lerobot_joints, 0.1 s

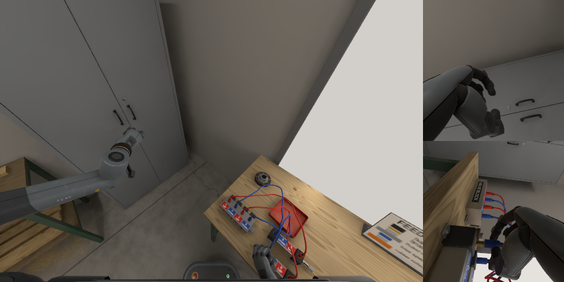R joints -11 49 -83 104 95 85 -113, 223 -243 80, 66 -59 -47, 75 61 27, 0, tips 13 34 106, 25 56 110, 6 45 64, -14 43 57. L joints 22 85 -58 114 -32 -50 54, 597 380 400, 62 69 -39, -78 59 -19, 14, tips 18 -25 108, 26 -68 109, 6 -44 75, -13 -40 67. Torso joints 895. Base. Camera 131 0 852, 70 0 -71, 0 -100 0
{"right_j1.pos": -10.6, "right_j2.pos": 49.4, "right_j3.pos": -83.4, "right_j4.pos": 103.7, "right_j5.pos": 95.0, "right_j6.pos": 85.0, "right_j7.pos": -113.3, "right_grip.pos": 0, "right_thumb_x.pos": 13.3, "right_thumb_y.pos": 34.1, "right_thumb_z.pos": 106.2, "right_index_x.pos": 24.7, "right_index_y.pos": 56.2, "right_index_z.pos": 109.7, "right_middle_x.pos": 5.6, "right_middle_y.pos": 44.9, "right_middle_z.pos": 63.5, "right_ring_x.pos": -13.5, "right_ring_y.pos": 42.8, "right_ring_z.pos": 56.8, "left_j1.pos": 22.2, "left_j2.pos": 85.2, "left_j3.pos": -57.8, "left_j4.pos": 114.1, "left_j5.pos": -32.0, "left_j6.pos": -50.4, "left_j7.pos": 54.4, "left_grip.pos": 15, "left_thumb_x.pos": 17.7, "left_thumb_y.pos": -25.2, "left_thumb_z.pos": 108.0, "left_index_x.pos": 25.9, "left_index_y.pos": -67.7, "left_index_z.pos": 108.9, "left_middle_x.pos": 5.6, "left_middle_y.pos": -43.9, "left_middle_z.pos": 75.0, "left_ring_x.pos": -13.1, "left_ring_y.pos": -40.4, "left_ring_z.pos": 67.0, "t1.pos": 895.1, "forward.pos": 0.0, "left.pos": 0.0, "turn_left.pos": 0.0}

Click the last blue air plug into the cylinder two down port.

{"right_j1.pos": -10.6, "right_j2.pos": 50.0, "right_j3.pos": -83.1, "right_j4.pos": 104.8, "right_j5.pos": 95.2, "right_j6.pos": 84.8, "right_j7.pos": -113.8, "right_grip.pos": 0, "right_thumb_x.pos": 19.6, "right_thumb_y.pos": 47.5, "right_thumb_z.pos": 100.4, "right_index_x.pos": 23.8, "right_index_y.pos": 40.8, "right_index_z.pos": 99.6, "right_middle_x.pos": 5.6, "right_middle_y.pos": 45.0, "right_middle_z.pos": 63.6, "right_ring_x.pos": -13.5, "right_ring_y.pos": 42.9, "right_ring_z.pos": 56.8, "left_j1.pos": 22.2, "left_j2.pos": 85.2, "left_j3.pos": -57.7, "left_j4.pos": 114.1, "left_j5.pos": -32.0, "left_j6.pos": -50.4, "left_j7.pos": 54.4, "left_grip.pos": 15, "left_thumb_x.pos": 17.7, "left_thumb_y.pos": -25.3, "left_thumb_z.pos": 108.1, "left_index_x.pos": 25.9, "left_index_y.pos": -67.6, "left_index_z.pos": 108.9, "left_middle_x.pos": 5.6, "left_middle_y.pos": -44.2, "left_middle_z.pos": 74.8, "left_ring_x.pos": -13.3, "left_ring_y.pos": -40.9, "left_ring_z.pos": 66.2, "t1.pos": 895.1, "forward.pos": 0.0, "left.pos": 0.0, "turn_left.pos": 0.0}
